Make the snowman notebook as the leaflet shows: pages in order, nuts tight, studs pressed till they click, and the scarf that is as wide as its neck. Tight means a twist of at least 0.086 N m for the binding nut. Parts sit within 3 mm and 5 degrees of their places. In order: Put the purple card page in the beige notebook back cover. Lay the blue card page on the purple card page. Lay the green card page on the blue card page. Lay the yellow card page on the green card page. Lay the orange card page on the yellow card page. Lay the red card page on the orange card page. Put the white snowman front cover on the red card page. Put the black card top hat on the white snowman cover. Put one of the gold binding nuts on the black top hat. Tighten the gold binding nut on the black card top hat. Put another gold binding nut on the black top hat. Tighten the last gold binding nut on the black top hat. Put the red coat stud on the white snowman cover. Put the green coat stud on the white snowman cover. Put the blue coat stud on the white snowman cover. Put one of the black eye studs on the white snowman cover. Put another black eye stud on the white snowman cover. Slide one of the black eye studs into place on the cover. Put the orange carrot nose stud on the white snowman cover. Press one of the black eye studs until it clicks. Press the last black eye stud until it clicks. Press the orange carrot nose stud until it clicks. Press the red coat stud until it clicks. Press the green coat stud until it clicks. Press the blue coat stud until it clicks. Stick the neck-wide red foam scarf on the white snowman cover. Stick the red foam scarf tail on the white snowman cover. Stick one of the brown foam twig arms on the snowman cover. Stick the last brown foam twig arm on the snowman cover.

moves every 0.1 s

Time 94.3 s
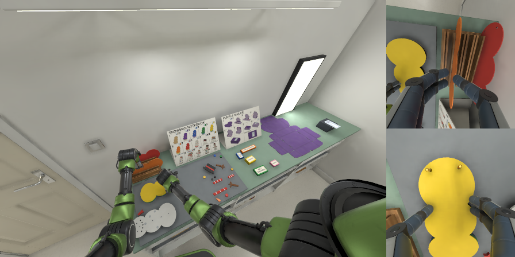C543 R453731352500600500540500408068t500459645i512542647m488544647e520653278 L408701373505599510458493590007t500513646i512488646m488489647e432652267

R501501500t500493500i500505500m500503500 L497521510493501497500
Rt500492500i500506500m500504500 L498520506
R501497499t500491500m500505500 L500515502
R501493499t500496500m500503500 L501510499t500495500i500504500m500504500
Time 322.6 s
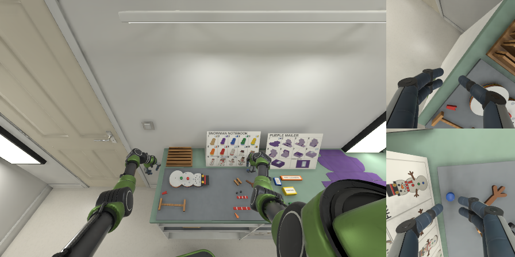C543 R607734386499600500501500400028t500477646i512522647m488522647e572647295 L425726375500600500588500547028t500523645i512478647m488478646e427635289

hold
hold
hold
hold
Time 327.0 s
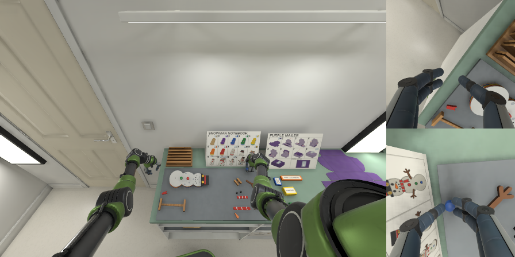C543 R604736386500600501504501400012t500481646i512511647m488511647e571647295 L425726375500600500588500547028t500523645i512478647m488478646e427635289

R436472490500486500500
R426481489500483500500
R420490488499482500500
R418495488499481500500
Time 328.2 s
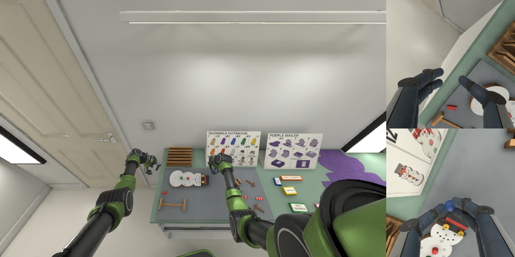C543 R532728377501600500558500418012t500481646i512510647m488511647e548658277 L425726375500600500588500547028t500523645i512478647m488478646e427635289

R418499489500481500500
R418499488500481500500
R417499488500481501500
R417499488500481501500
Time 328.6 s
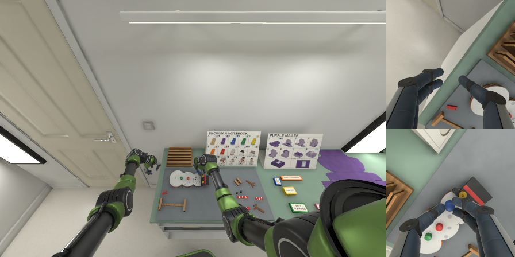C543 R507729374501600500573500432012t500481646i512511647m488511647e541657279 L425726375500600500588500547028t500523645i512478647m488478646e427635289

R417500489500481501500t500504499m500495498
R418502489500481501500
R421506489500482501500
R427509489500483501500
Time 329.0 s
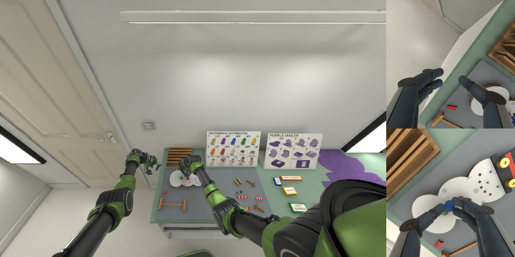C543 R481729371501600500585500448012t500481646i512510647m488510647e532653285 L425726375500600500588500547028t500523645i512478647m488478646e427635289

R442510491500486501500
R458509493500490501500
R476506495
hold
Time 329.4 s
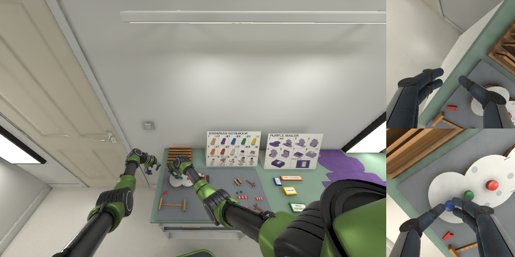C543 R466733369500600500591500459012t500481646i512510647m488510647e524648291 L425726375500600500588500547028t500523645i512478647m488478646e428635289

R497500498500499500500
hold
hold
hold
hold
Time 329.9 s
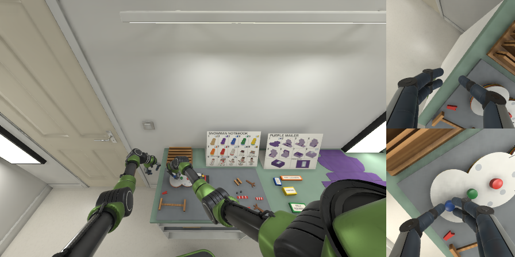C543 R464733369500600500592500460012t500481646i512510647m488510647e523647292 L425726375500600500588500547028t500523645i512478647m488478646e428635289

hold
R502499499
hold
hold
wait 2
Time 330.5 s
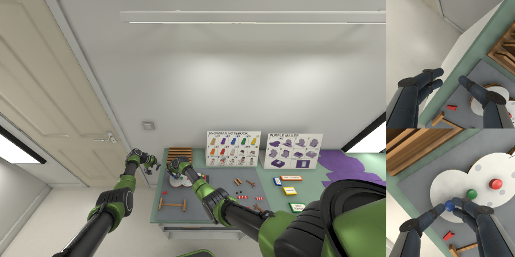C543 R465733369500600500592500460012t500481646i512510647m488510647e523647292 L425726375500600500588500547028t500523645i512478647m488478646e427635289

R502500498
R502501498
R503503498500500501500
R504504498
R504506498
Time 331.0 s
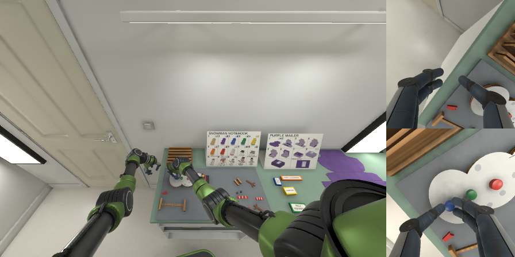C543 R465734369500600500592500460012t500481646i512510647m488510647e524648292 L425726375500600500588500547028t500523645i512478647m488478646e428635289

R503506498
R502505499
R501503499t500503499i500497499m500497499
R501502499t500501500i500499500m500499500
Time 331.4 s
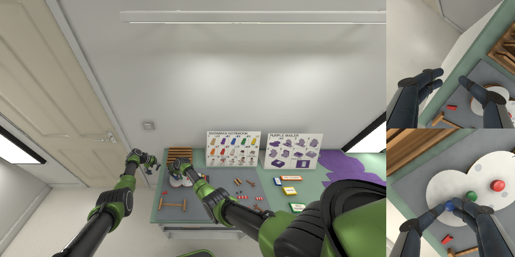C543 R466736369500600500592500460012t500481646i512510647m488510647e524647292 L425726375500600500588500547028t500523645i512478647m488478646e427635289

Rt500499500i500501500m500501500
Rt500498500i500502500m500502500
Rt500497500i500504500m500503500
Rt500496500i500505500m500505500
Ri500508500m500508500
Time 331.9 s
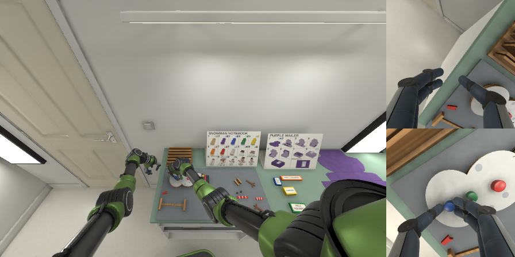C543 R466736369500600500592500460019t500478646i512514647m488514647e524647292 L425726375500600500588500547028t500523645i512478647m488478646e427635289

Rt500498499i500506499m500506499
R501499498
Rt500501500i500501500m500501500
Rt500503500
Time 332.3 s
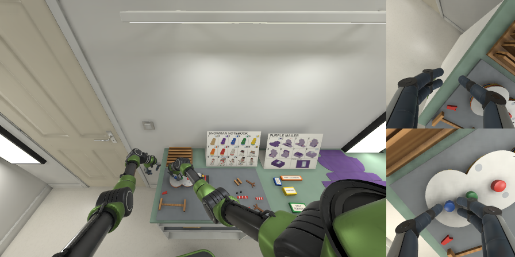C543 R466736368500600500592500460026t500477646i512519647m488519647e524647292 L425726375500600500588500547028t500523645i512478647m488478646e428635289

hold
hold
hold
Rt500501500
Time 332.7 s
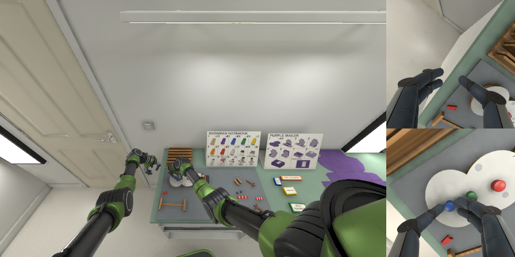C543 R466736368500600500592500460023t500479646i512519647m488519647e524647292 L425726375500600500588500547028t500523645i512478647m488478646e428635289

hold
hold
hold
hold
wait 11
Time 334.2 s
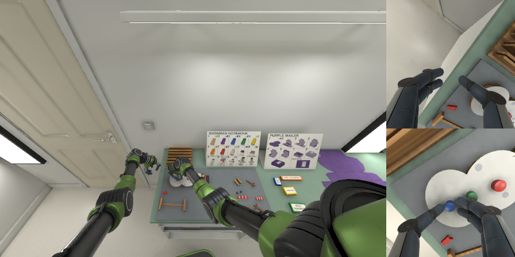C543 R466736368500600500592500460023t500480646i512519647m488519647e524647292 L425726375500600500588500547028t500523645i512478647m488478646e428635289

hold
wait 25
R501496499
R502492498
R510485496500498500500
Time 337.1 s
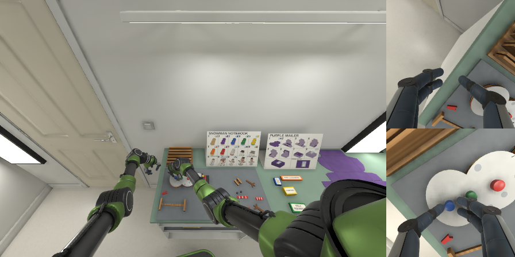C543 R466735368500600500592500460022t500480646i512519647m488519647e524648292 L425726375500600500588500547028t500523645i512478647m488478646e428635289

R522480494500497500500t500501500i500499500m500498500
R541479490501494500500m500499500
R559483485500491500500
R573489481500489500500
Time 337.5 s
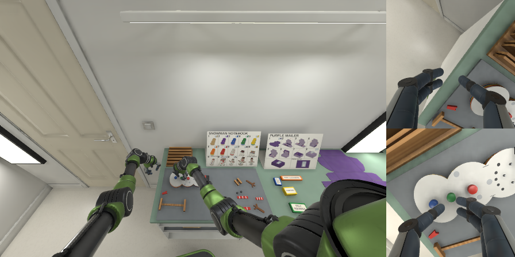C543 R478730366500600501594501466021t500480646i512518647m488518647e531653284 L425726375500600500588500547028t500523645i512478647m488478646e428635289

R581494480500487500500
R584497479500487500500
R584499479500487500500
R584500479500487500500
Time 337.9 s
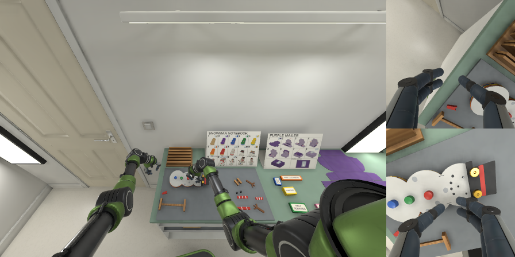C543 R504729360499600501598501479021t500481646i512518647m488518647e542659274 L425726375500600500588500547028t500523645i512478647m488478646e427635289

R584500479500487500500
R584500478499487499500
R584500478499487499500
R585500479499487499500
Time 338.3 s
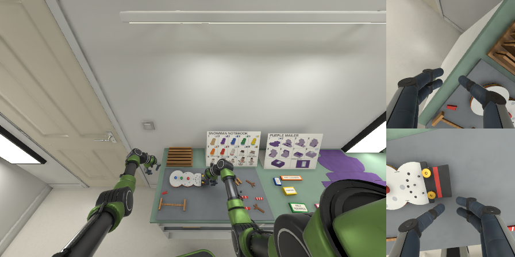C543 R530729353499600501600501493021t500481646i512518647m488518647e549661266 L425726375500600500588500547028t500523645i512478647m488478646e427635289

R585501479500487499500
R585501479500487500500
R584503479500487500500
R581508480499487499500
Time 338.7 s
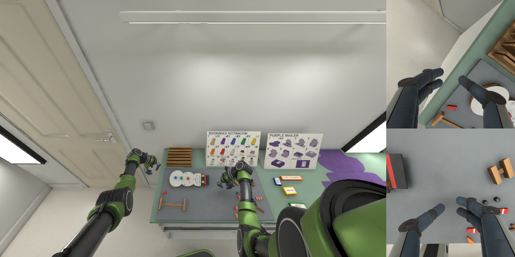C543 R556729347499600501600501507021t500481646i512518647m488518647e553661264 L425726375500600500588500547028t500523645i512478647m488478646e427635289

R574513481499488499500
R559515485499491499500
R543515489500493499500
R525511493
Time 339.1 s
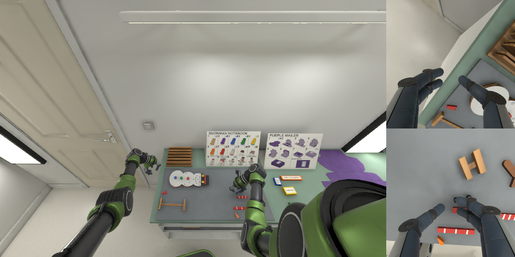C543 R574734343499600501599501517021t500481646i512518647m488518647e557660267 L425726375500600500588500547028t500523645i512478647m488478646e427635289

hold
hold
hold
hold
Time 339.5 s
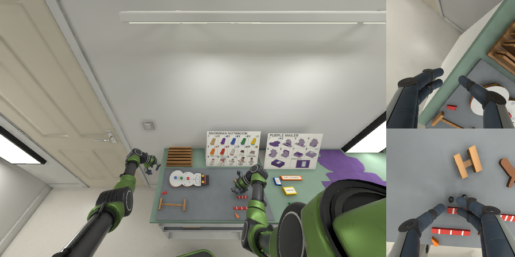C543 R576735343500600501598500518021t500481646i512518647m488518647e558660268 L425726375500600500588500547028t500523645i512478647m488478646e427635289

R500504500499500500500
R499508500
R499514500
R498516500
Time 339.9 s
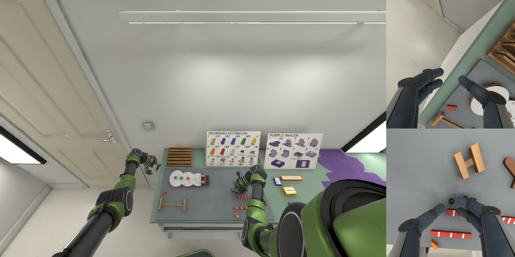C543 R576738343499600500598501518021t500481646i512518647m488518647e559660269 L425726375500600500588500547028t500523645i512478647m488478646e427635289

R499515500
R499511499
hold
hold
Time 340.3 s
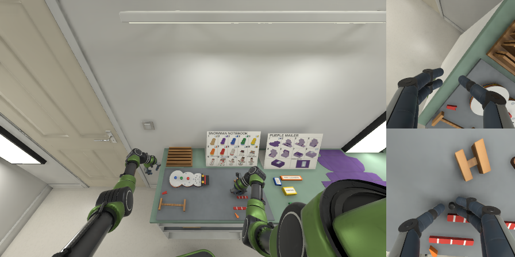C543 R575741343500600500598500518020t500481646i512518647m488518647e559659271 L425726375500600500588500547028t500523645i512478647m488478646e427635289

hold
Rt500505500i500495500m500494500
hold
Rt500505500i500494500
R499501499t500505500i500494500m500494500
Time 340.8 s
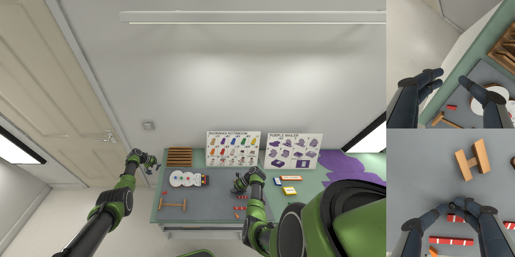C543 R575741343500600500598500518012t500485646i512514647m488513647e559659271 L425726375500600500588500547028t500523645i512478647m488478646e427635289

Rt500505500i500494500m500494500
Rt500505500i500494500m500494500
Rt500506500i500494500m500494500
Rt500502499i500498499m500498499
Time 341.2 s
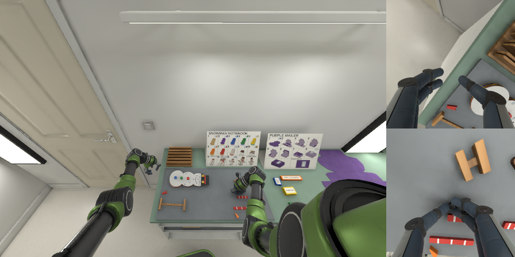C543 R575741343500600500598500518003t500489646i512509648m488508648e560659271 L425726375500600500588500547028t500523645i512478647m488478646e427635290

Rt500503498
Ri500498498
hold
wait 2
R500497499
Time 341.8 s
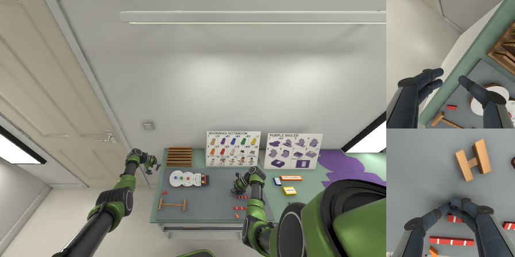C543 R575741343499600500598501518003t500489645i512509646m488508647e559659271 L425726375500600500588500547028t500523645i512478647m488478646e427635290

R499493499501499499500
R496485500504494498500
R492477501509486497500
R484470504514471494500
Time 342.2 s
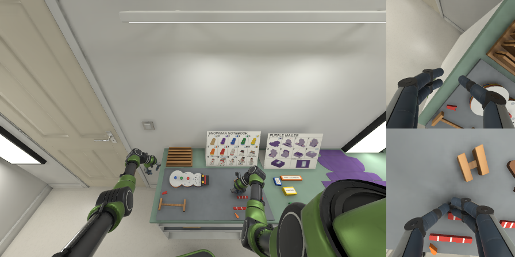C543 R574738343501600503597498523003t500489645i512509647m488509647e558660268 L425726375500600500588500547028t500523645i512478647m488478646e427635289

R476468507517458492500
R470473510518447489500
R466481512516441487500
R465489513512438485500
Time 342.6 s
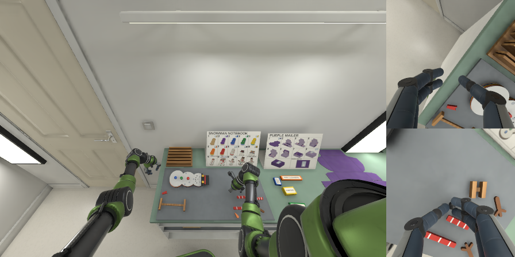C543 R567730347505597523574481565003t500489645i512509647m488509647e554661263 L425726375500600500588500547028t500523645i512478647m488478646e427635290

R464494514508436484500
R464497515504435483500
R463498515501435483500
R463499515497435483500
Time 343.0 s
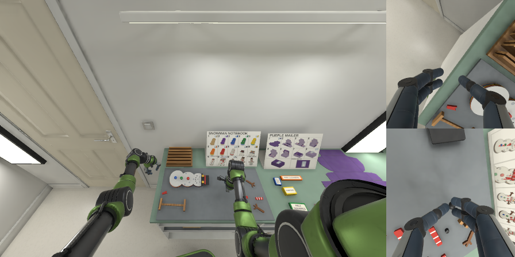C543 R556728352502594533512467594003t500489645i512509647m488509647e551661264 L425726375500600500588500547028t500523645i512478647m488478646e427635289

R463499515494436484500
R464499516490436485500
R464499516487436486500
R464498517485436488500
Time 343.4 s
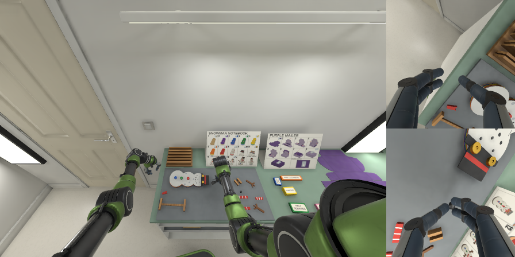C543 R544729357498597525444478580003t500489645i512509647m488509647e547659272 L425726375500600500588500547028t500523645i512478647m488478646e427635289

R464498516483436489500
R465498516484436491500
R465498516486435492500
R465499515490435495500
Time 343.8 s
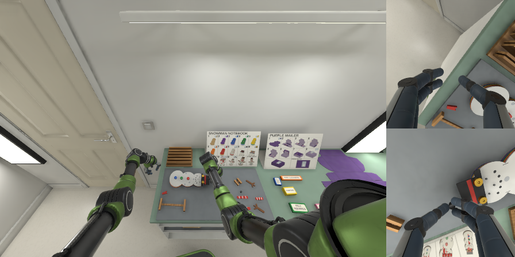C543 R533728362498600506404496527003t500489645i512509647m488509647e541656281 L425726375500600500588500547028t500523645i512478647m488478646e427635289

R464499515494434496500
R464501514498433498500
R464502514500433499500
R465506514501434500500
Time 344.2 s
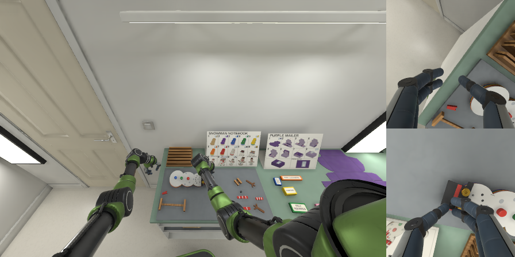C543 R522729367500600499409500458003t500489645i512509647m488509647e537656280 L425726375500600500588500547028t500523645i512478647m488478646e427635289

R467509514501438501500
R473510511501449501500
R480508508501463501500
R489505504501478501500
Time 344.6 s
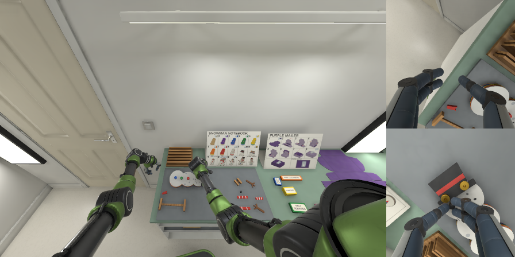C543 R513732371501600499448500414003t500489645i512509647m488509647e537656278 L425726375500600500588500547028t500523645i512478647m488478646e427635289

R495503501501489501500
hold
R500500499
hold
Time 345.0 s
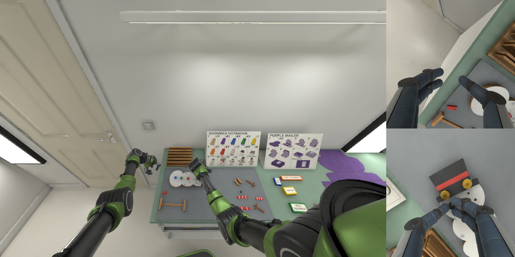C543 R511733372500600500457500410003t500489645i512509647m488509647e537657278 L425726375500600500588500547028t500523645i512478647m488478646e427635289

hold
R500500499
R500501499
R500503498
R501504498
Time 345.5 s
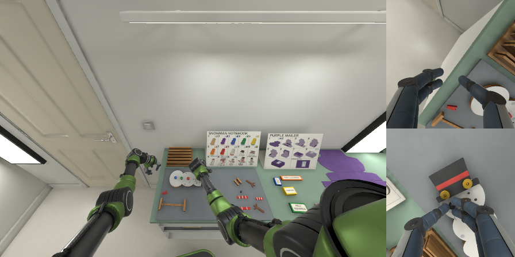C543 R511733372500600500457500410003t500489645i512509647m488509647e537657278 L425726375500600500588500547028t500523645i512478647m488478646e427635289

R501506498
R501506498501500500500
R501506499
Rt500502500i500499500
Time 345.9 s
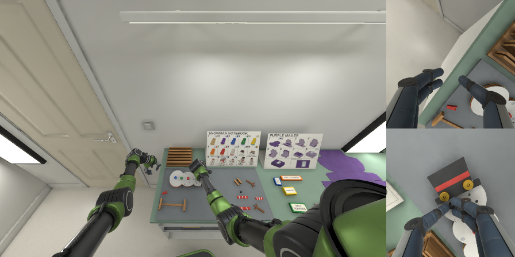C543 R511735371500600500457500410003t500489645i512509647m488509647e537657278 L425726375500600500588500547028t500523645i512478647m488478646e427635289

Rt500501500m500499500
R500500499t500499500i500501500m500501500
Rt500498500i500502500m500502500
Rt500496500i500504500m500504500
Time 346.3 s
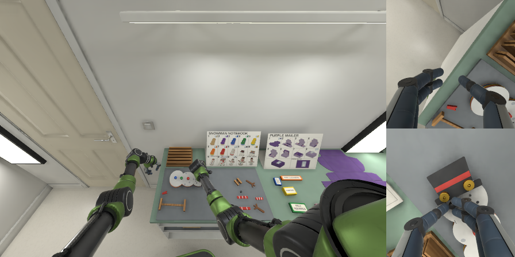C543 R511736371500600501457501410005t500488646i512510647m488509647e537657278 L425726375500600500588500547028t500523645i512478647m488478646e427635289

hold
Rt500498500i500503500
hold
hold
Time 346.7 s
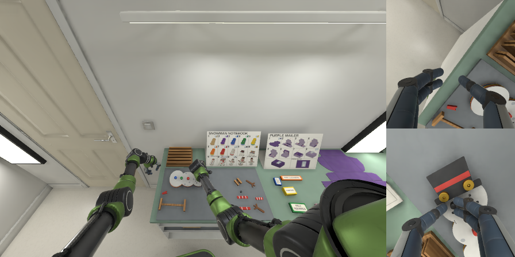C543 R511736371500600501457501410011t500485646i512514647m488513647e537657278 L425726375500600500588500547028t500523645i512478647m488478646e427635289

hold
hold
R501497499
R502494499
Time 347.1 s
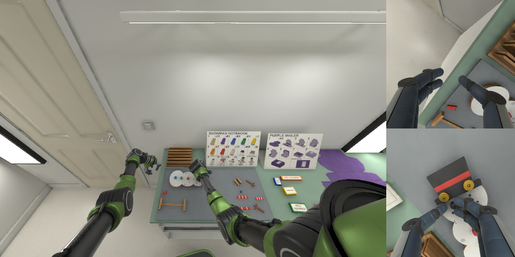C543 R511736371500600501457501410011t500485646i512514647m488513647e537657278 L425726375500600500588500547028t500523645i512478647m488478646e427635289

R508488496500502500500
R516482493500506500500t500497500i500503500m500505500
R532481487500512500500t500496500i500504500
R548482482500518500500
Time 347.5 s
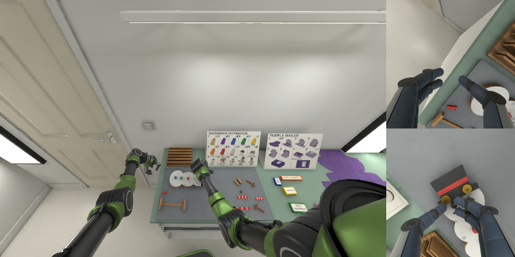C543 R515731370500600501452501412016t500483646i512516647m488516647e539658275 L425726375500600500588500547028t500523645i512478647m488478646e427635289

R562488476500523500500
R570493473500526500500t500499500
R574497472500527500500
R575499472500528500500
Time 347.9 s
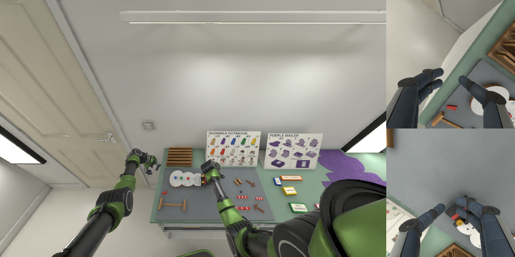C543 R535728363499600501432500427020t500481646i512518647m488518647e545661266 L425726375500600500588500547028t500523645i512478647m488478646e427635289

R575500472499528500500
R575500471499528500500
R575501471499528500500
R574502471500528499500
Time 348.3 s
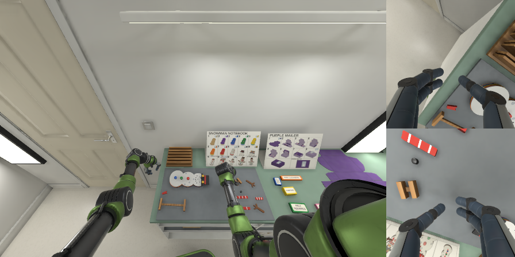C543 R559729354499600500413499451020t500481646i512518647m488518647e549662259 L425726375500600500588500547028t500523645i512478647m488478646e427635289

R570507473500527499500
R564513475500524499500
R550516480499519499500
R536515486500514499500
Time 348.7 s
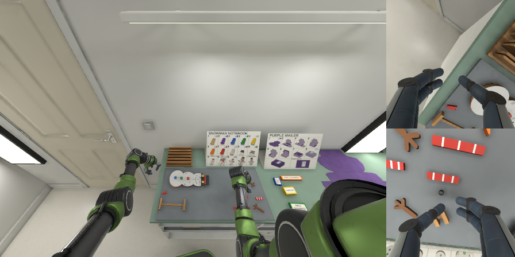C543 R579732347499600501403499476020t500481646i512518647m488518647e551662257 L425726375500600500588500547028t500523645i512478647m488478646e427635290

R520510492
hold
hold
hold
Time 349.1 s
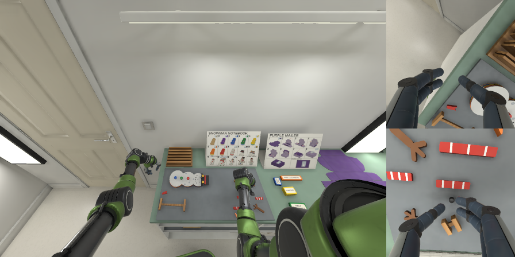C543 R584735345499600501402500482020t500481646i512518647m488518647e551662258 L425726375500600500588500547028t500523645i512478647m488478646e427635289

hold
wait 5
R499504500
R499509500499500500500
R500515500499500499500
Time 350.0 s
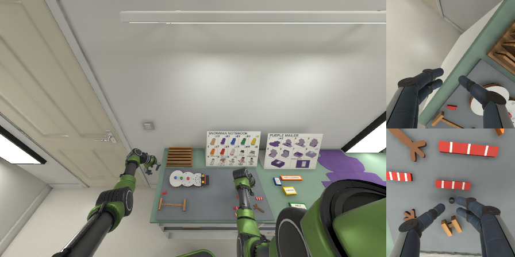C543 R584736345500600501402500483020t500481646i512518647m488518647e551662258 L425726375500600500588500547028t500523645i512478647m488478646e427635289

R500517500
R500516499
R500512499
hold
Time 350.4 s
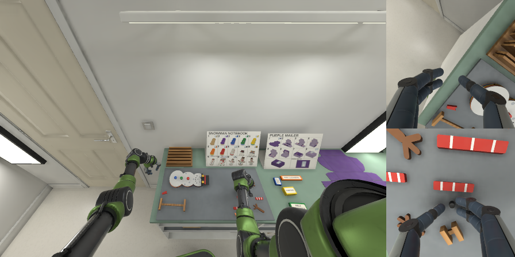C543 R584741345500600500402500482020t500481646i512518647m488518647e552662260 L425726375500600500588500547028t500523645i512478647m488478646e427635289

hold
hold
Rt500504500i500495500m500495500
Rt500505500
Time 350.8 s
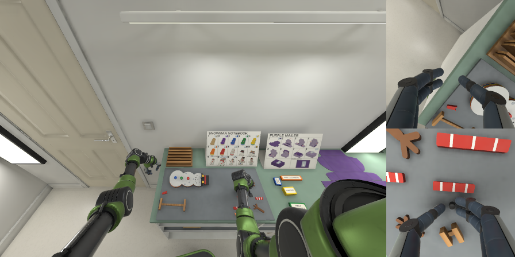C543 R584741345500600500402500482016t500483646i512516647m488516647e552662260 L425726375500600500588500547028t500523645i512478647m488478646e427635290

Rt500505500i500494500m500494500
Rt500505500i500494500m500494500
Rt500505500i500494500m500494500
Rt500505500i500494500m500494500
